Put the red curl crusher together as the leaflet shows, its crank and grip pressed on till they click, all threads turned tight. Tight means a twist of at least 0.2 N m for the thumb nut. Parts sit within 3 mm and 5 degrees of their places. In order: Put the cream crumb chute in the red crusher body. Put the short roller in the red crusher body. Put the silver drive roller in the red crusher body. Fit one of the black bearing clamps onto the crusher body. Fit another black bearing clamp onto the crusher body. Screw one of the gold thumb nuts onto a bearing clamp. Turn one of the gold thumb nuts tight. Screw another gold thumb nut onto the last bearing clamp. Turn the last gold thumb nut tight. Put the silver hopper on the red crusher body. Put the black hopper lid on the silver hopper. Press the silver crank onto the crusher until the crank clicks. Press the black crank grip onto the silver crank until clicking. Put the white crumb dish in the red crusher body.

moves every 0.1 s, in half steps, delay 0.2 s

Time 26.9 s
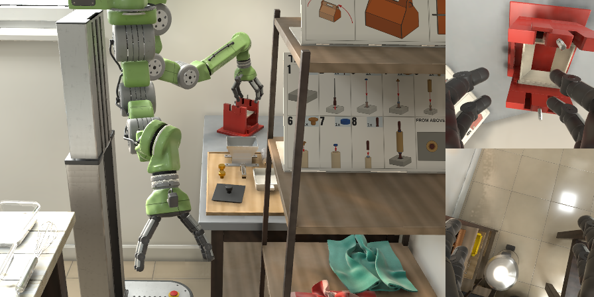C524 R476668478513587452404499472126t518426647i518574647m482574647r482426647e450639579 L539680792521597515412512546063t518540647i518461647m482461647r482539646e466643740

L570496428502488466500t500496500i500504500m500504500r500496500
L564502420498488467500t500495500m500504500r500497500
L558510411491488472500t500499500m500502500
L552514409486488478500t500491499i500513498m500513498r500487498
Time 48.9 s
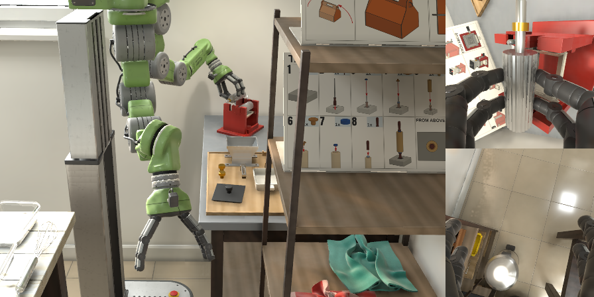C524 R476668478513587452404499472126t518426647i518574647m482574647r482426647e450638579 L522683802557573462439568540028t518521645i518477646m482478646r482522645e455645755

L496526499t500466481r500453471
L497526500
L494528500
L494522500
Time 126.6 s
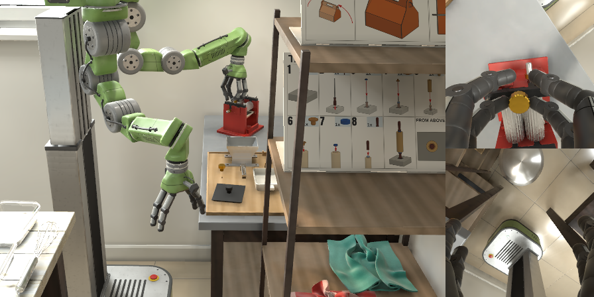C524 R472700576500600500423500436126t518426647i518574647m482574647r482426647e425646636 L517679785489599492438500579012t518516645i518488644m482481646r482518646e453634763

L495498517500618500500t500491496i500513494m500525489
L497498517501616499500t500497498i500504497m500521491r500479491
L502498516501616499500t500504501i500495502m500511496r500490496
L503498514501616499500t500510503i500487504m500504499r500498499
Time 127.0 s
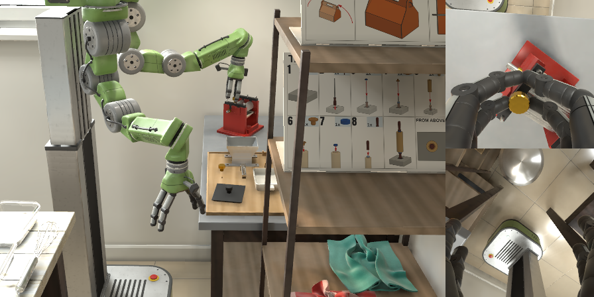C524 R472700576500600500423500436126t518426647i518574647m482574647r482426647e425646636 L516679788487599503517500599000t518509642i518497641m482482646r482517646e454637762

L506500514500618500500i500488504m500504499
L509500511500618500500t500499500i500501500m500513496r500488496
L510500510500616500500t500488496i500515494m500523491r500478491
L513500507501616499500t500485494i500519491m500526488r500475489
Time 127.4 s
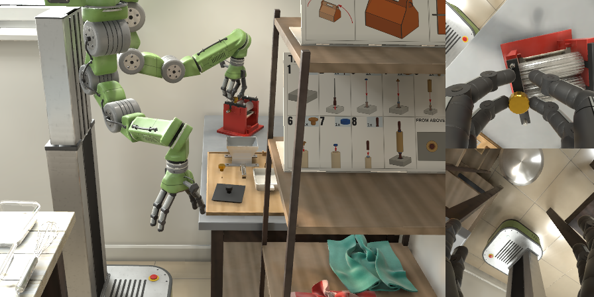C524 R472700576500600500423500436126t518426647i518574647m482574647r482426647e425646636 L518679791493599511584500554013t518517645i518487644m482481646r482518646e454643762

L513498504501616499500t500491496i500513494
L511498500501610499500t500498499i500505498m500522491r500480492
L507498501500572500500t500505501i500495502m500512496r500490496
Lt500510503i500487505m500504499r500498499
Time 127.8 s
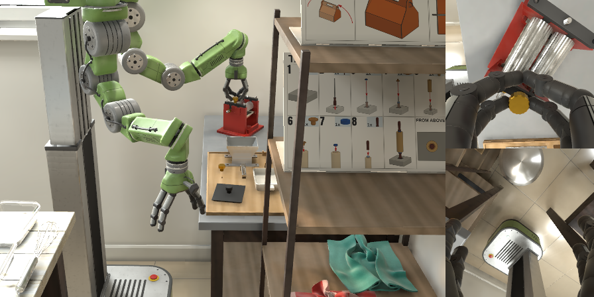C524 R472700576500600500423500436126t518426647i518574647m482574647r482426647e425646636 L521679792504599513597499476000t518509642i518497641m482482646r482517646e453651762

Lt500508503i500488504
Lt500498500i500501500m500513496r500487496
Lt500488496i500516493m500522491r500477491
Lt500490496i500514494m500519492r500480492
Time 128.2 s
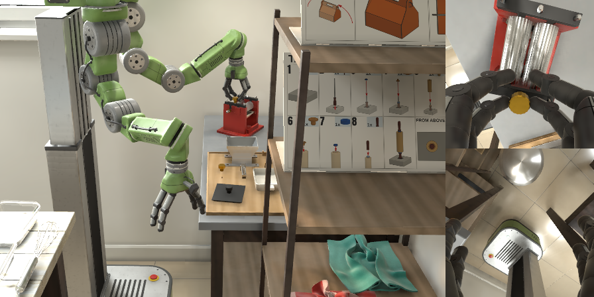C524 R472700576500600500423500436126t518426647i518574647m482574647r482426647e425646636 L522679792505599512593500464013t518516645i518487644m482482646r482519646e453652762

Lt500503501i500497501m500508497r500492497
Lt500515504i500481505m500496500r500505500
Lt500517504i500477506m500491501r500509501
Lm500491501r500510501
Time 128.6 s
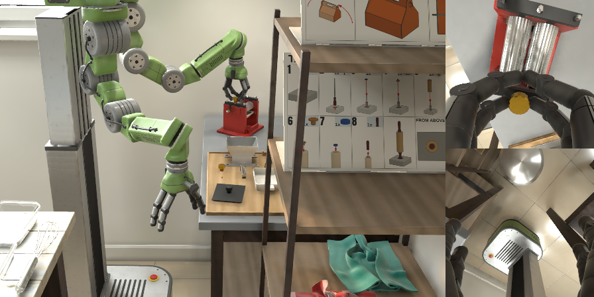C524 R472700576500600500423500436126t518426647i518574647m482574647r482426647e425646636 L522679792505599512593500464009t518515645i518490643m482481646r482519646e453652762

Lr500506500
Li500497500m500498500r500502500
hold
L494500500500476500500
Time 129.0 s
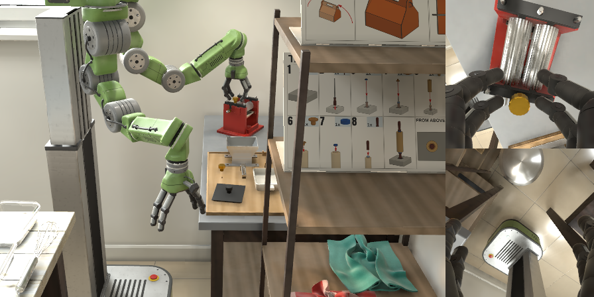C524 R472700576500600500423500436126t518426647i518574647m482574647r482426647e425646636 L522679792505599512593500464037t518527647i518473647m482473647r482527646e453652762

L489500500500430500500
L483500500500396500500
L482498499500384500500
L483498495500382500500
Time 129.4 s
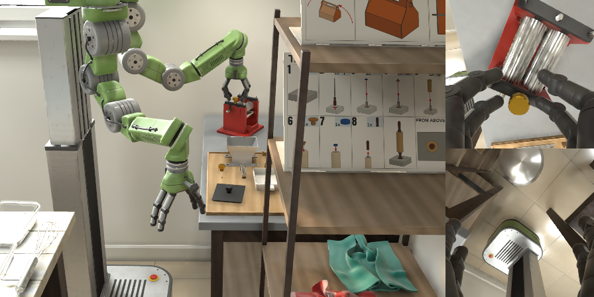C524 R472700576500600500423500436126t518426647i518574647m482574647r482426647e425646636 L520679792500599513600499505038t518527647i518473647m482473647r482527646e453648761

L486498492500382500500
L487498490500382500500
L489498489500382500500
L491500486500382500500
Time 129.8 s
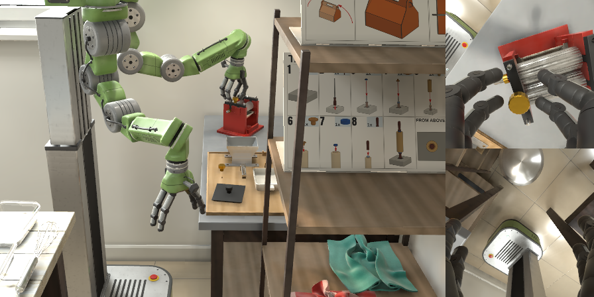C524 R472700576500600500423500436126t518426647i518574647m482574647r482426647e425646636 L517679790490599509563499578038t518527647i518473647m482473647r482527646e453638761

L494498486500382500500
L498498484500382500500
L503498486500382500500
L504500487500380500500
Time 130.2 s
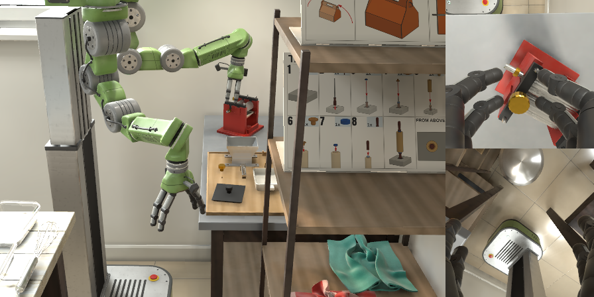C524 R472700576500600500423500436126t518426647i518574647m482574647r482426647e425646636 L516679787487599499484499599038t518527647i518473647m482473647r482527646e453629762

L507498490500382500500e496488504
Re501500499 L510498490499382499500e494506506
Re501496499 L511498491499382499500e493516504
L511500497500384500500e490512502
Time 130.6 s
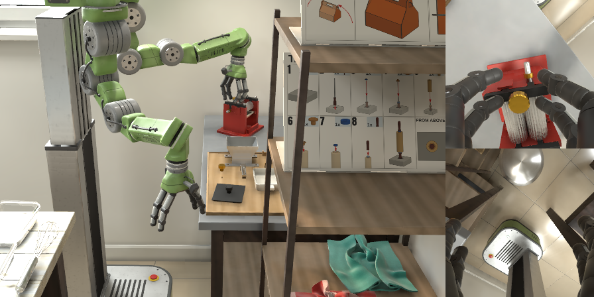C524 R472700576500600500423500436126t518426647i518574647m482574647r482426647e425646636 L518679784492599490415499553038t518527647i518473647m482473647r482527646e452625763

L513500501500382500500
L513500504500382500500
L511498505500382500500
L510498507500382500500
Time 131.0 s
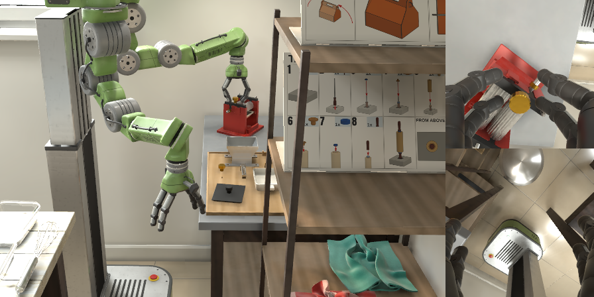C524 R472700576500600500423500436126t518426647i518574647m482574647r482426647e425646636 L522679784502599487404499472038t518527647i518473647m482473647r482527646e449626763

L510498510501382499500
L507500513501382499500
L503498514501382499500
L499498516500382500500
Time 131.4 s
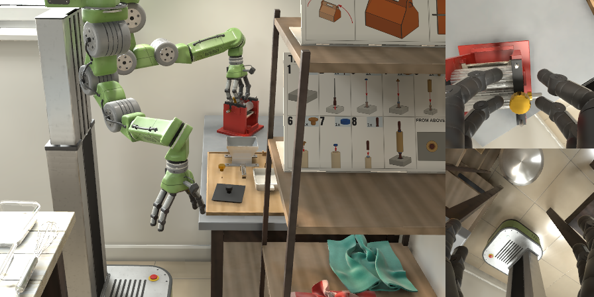C524 R472700576500600500423500436126t518426647i518574647m482574647r482426647e425646636 L524679786511599494456499410038t518527647i518473647m482473647r482527646e446625761

L496500516500380500500
L495498514501380499500
L492498514501382499500
L492498511500408500500t500494500i500506500m500506500r500495500
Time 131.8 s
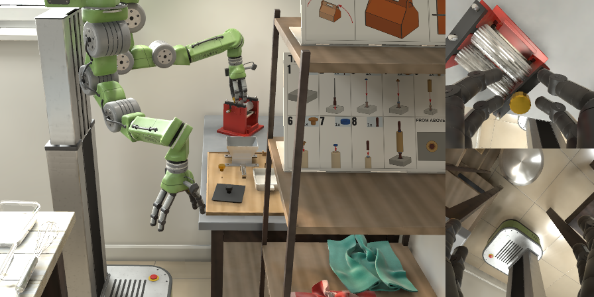C524 R472700576500600500423500436126t518426647i518574647m482574647r482426647e425646636 L524679789512599504538499408038t518527647i518473647m482473647r482527646e445626760

L494500506500452500500t500489500i500511500m500511500r500489500
Lt500495498i500508498m500508498r500493498
Lt500482493i500525490m500526489r500475490
L497498500t500497500i500503500m500501500r500501500
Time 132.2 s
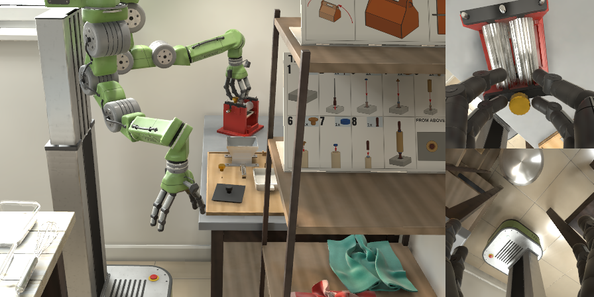C524 R472700576500600500423500436126t518426647i518574647m482574647r482426647e425646636 L523679791510599509573499432021t518519646i518481646m482481647r482520646e445626759

Lt500491497i500512495m500518493r500483494
Lt500484491i500523486m500536480r500465481
Lt500477485i500532477m500543472r500457473
L500498497500524500500t500485491i500521487m500537478r500463479
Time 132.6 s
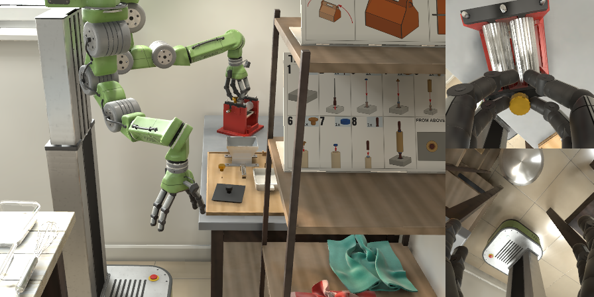C524 R472700576500600500423500436126t518426647i518574647m482574647r482426647e425646637 L523679791510599509573499432000t518507642i518496640m482483646r482518645e445626759

L504496493500570500500t500493496i500511494m500529486r500472487
L504496487500604500500t500499500i500502500m500520492r500481493
L503498486499616499500t500506502i500493503m500510496r500490497
L500498486499618499500t500511503i500486505m500503499r500498499
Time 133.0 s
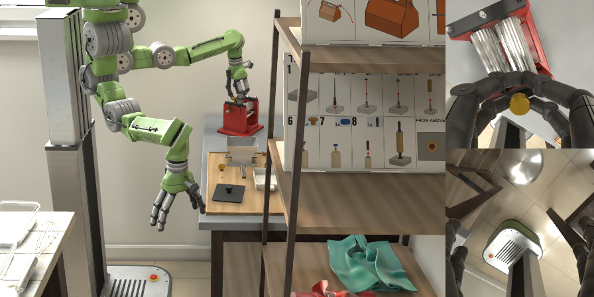C524 R472700576500600500423500436126t518426647i518574647m482574647r482426647e425646637 L524679789512599505539500408000t518508642i518497640m482483646r482518646e445628760

L496498485500618500500r500497499
L493498485500620500500t500497499i500503499m500515495r500485495
L491500486500620500500t500481491i500524487m500531484r500469485
L489500489500618500500t500470483i500539473m500545469r500455470
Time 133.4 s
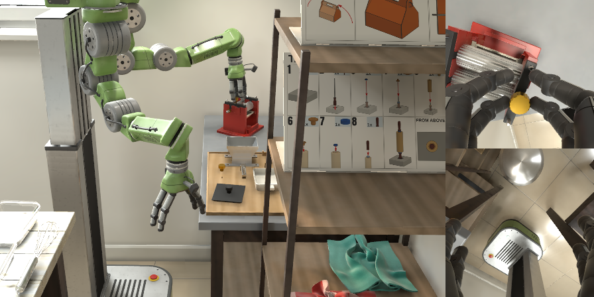C524 R472700576500600500423500436126t518426647i518574647m482574647r482426647e425646637 L524679786512599494457500410014t518517645i518486644m482482646r482519646e446629761

L486498492500618500500t500477485i500532476m500547466r500454467
L486498495499618501500t500484490i500522485m500541474r500460475
L483498497499618501500t500490495i500514493m500533482r500467483
L483498500500618500500t500497498i500505497m500525488r500475489
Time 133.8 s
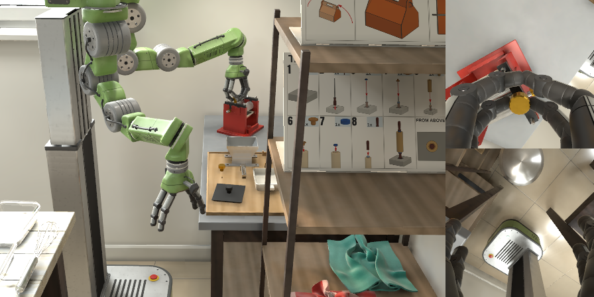C524 R472700576500600500423500436126t518426647i518574647m482574647r482426647e425646636 L522679784503599487404499472000t518507641i518498639m482483645r482518645e449630763

L483498503500618500500t500504501i500496502m500516494r500485494
L483498506500618500500t500510503i500487505m500506498r500494498e513492501
L485498510500618500500t500511504i500485506m500503499r500498499e510486498
Re501504499 L486498512500620500500t500497499i500504498m500519492r500481493e507488496
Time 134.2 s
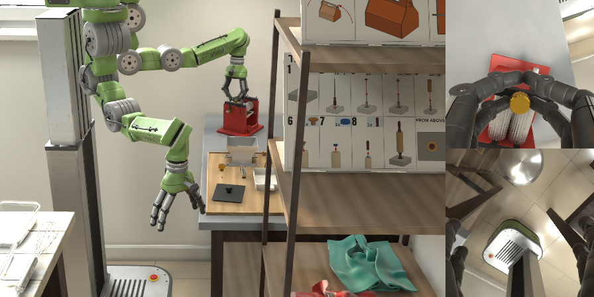C524 R472700576500600500423500436126t518426647i518574647m482574647r482426647e425645637 L518679784492599489415499553003t518512642i518493642m482482646r482519646e452630763

L489500514500618500500t500478489i500528483m500537479r500464480e506496494
L493498516500618500500t500468480i500541468m500549464r500452465e501500493
L496498516500618500500t500478485i500529477m500548465r500453466e498506493
Re501500499 L499498516501618499500t500485490i500521486m500542473r500460474e497514492
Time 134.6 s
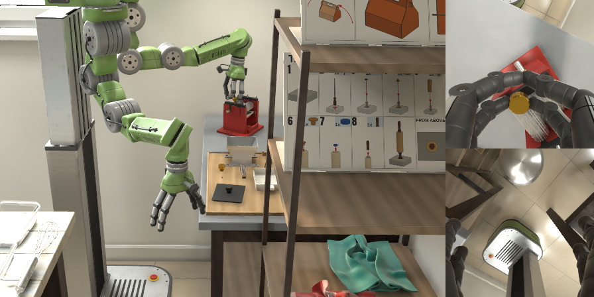C524 R472700576500600500423500436126t518426647i518574647m482574647r482426647e425646636 L516679787486599498483500599000t518507640i518498638m482483646r482517645e453629762

L502498516501620499500t500491495i500513493m500535481r500467482
L506498514500620500500t500497498i500504498m500527487r500475488
L507498513500618500500t500504501i500496502m500518493r500484494
L509498511501618499500t500510504i500487506m500508498r500494498
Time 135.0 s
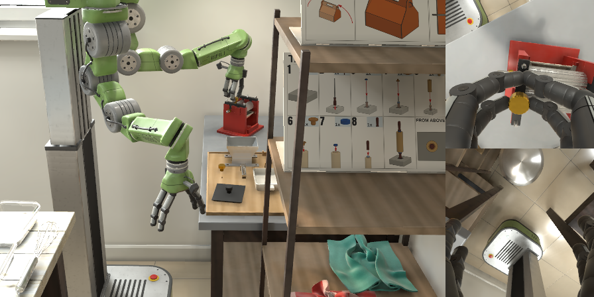C524 R472700576500600500423500436126t518426647i518574647m482574647r482426647e425646636 L517679790490599509563500578000t518508640i518497638m482482646r482517645e452634761

L511498508501618499500t500512505i500483507m500504499r500499500
L513500504500618500500t500495498i500506497m500523490r500479491
L514500503500618500500t500476487i500531480m500541475r500461476
L510500501499592499500t500468480i500541469m500549464r500452465
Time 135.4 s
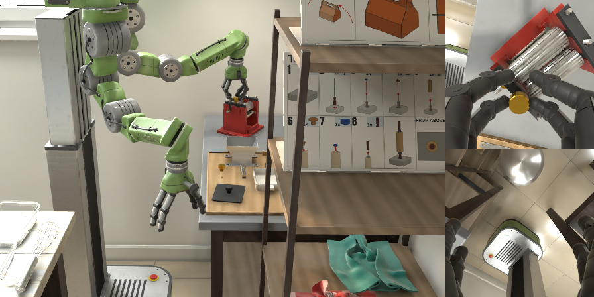C524 R472700576500600500423500436126t518426647i518574647m482574647r482426647e425646636 L520679792500599514600500505014t518517644i518487644m482482646r482518646e451642761

L504498501500550500500t500479486i500528478r500453466
Lt500485491i500520487m500543473r500459474
Lt500491495i500512493m500535480r500466481
Lt500498498i500504498m500528487r500474488
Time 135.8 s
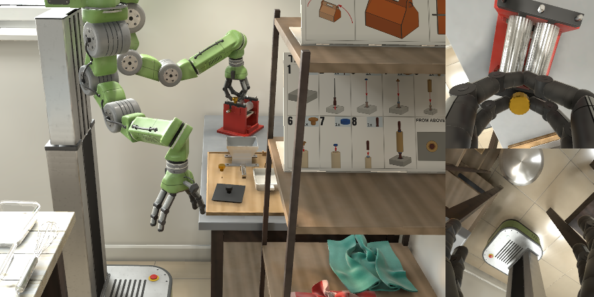C524 R472700576500600500423500436126t518426647i518574647m482574647r482426647e425646636 L522679792505599512593500463000t518507640i518498638m482483645r482517645e451645761

Lt500502500i500499500m500522490r500479491
Lt500506502i500493503m500516494r500485494
Lt500515505i500481507m500503499r500497499
Lt500520506i500474508m500492501r500507501
Lm500491501r500509501
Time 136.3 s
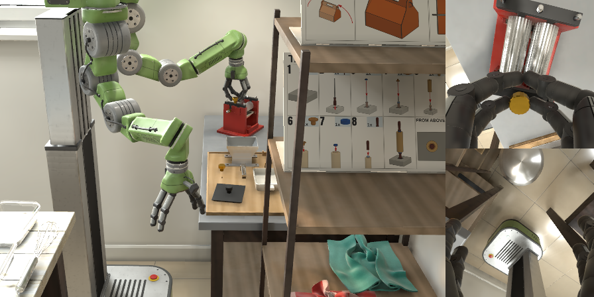C524 R472700576500600500423500436126t518426647i518574647m482574647r482426647e425646636 L522679792505599513593500463003t518513641i518493640m482482646r482518646e450645761

Lt500507501i500489502m500491500r500509501
L497500500499494499500t500501500i500497500m500495500r500505500
L492500500499458499500t500499500m500499500r500501500
L486498500500414500500t500498500i500501500
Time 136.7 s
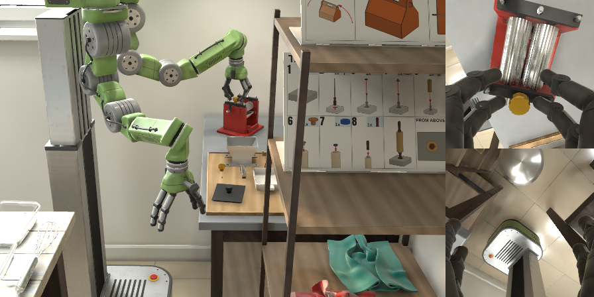C524 R472700576500600500423500436126t518426647i518574647m482574647r482426647e425646636 L522679792505599512593500464044t518530646i518470647m482473647r482527647e450645761

L482498499500388500500i500501500
L483500497500382500500
L484500493500380500500i500501500
L486498492500380500500t500499500i500501500
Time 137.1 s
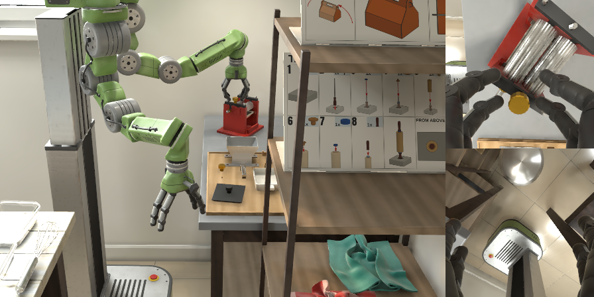C524 R472700576500600500423500436126t518426647i518574647m482574647r482426647e425646636 L519679792498599513597499523041t518529646i518471647m482473647r482527646e451639761

L487498490500382500500i500501500e509462506
L490498487499382501500i500501500
L494498486499382501500i500501500
L496500485500380500500
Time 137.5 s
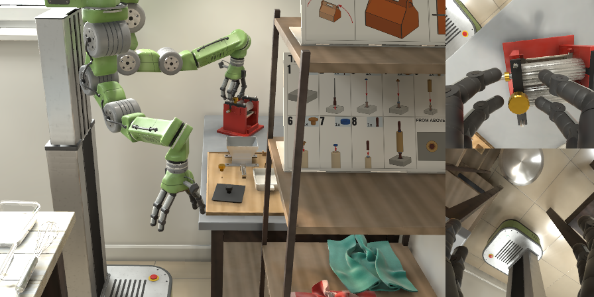C524 R472700576500600500423500436126t518426647i518574647m482574647r482426647e425645637 L517679790489599507547499588040t518528646i518472647m482473647r482527646e452630761

L500498486500382500500e503476506
L503498486500382500500e502492507
L505498489500382500500e500500506
L508500489500382500500e496502504
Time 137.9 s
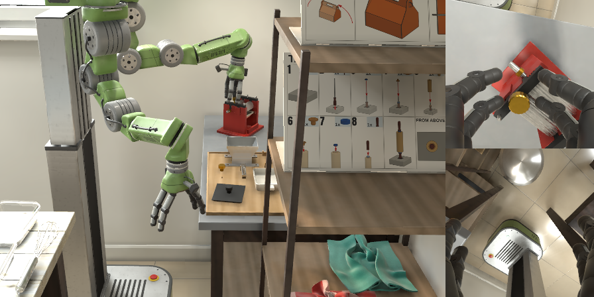C524 R472700576500600500423500436126t518426647i518574647m482574647r482426647e425645637 L516679786487599496465499594039t518528646i518473647m482473647r482527646e452625763

L511500491500382500500e494504503
Re501498499 L511498494500380500500e492514503
L511498497499382499500e489516500
Re500498500 L513498501499382499500e487518499
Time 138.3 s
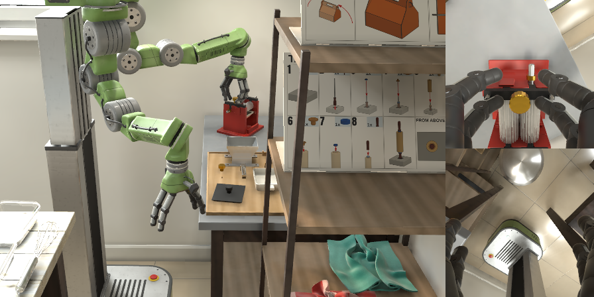C524 R472700576500600500423500436126t518426647i518574647m482574647r482426647e425645637 L519679784494599488407498537039t518528646i518473647m482473647r482527646e451626763

L513498504500382500500
L513500507500382500500
L510500510500382500500
L507498513500382500500
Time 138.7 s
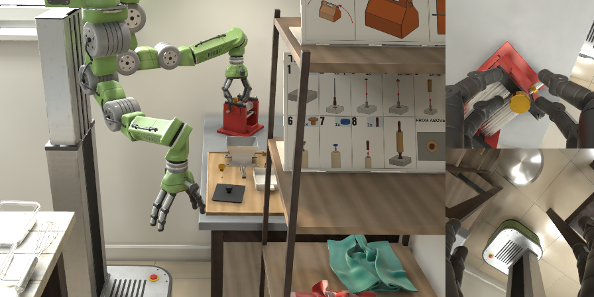C524 R472700576500600500423500436126t518426647i518574647m482574647r482426647e425645637 L522679784505599488411499455039t518528646i518473647m482473647r482527646e448628762

L504498513501382499500
L502500513501382499500
L499498516501382499500
L496498516500382500500
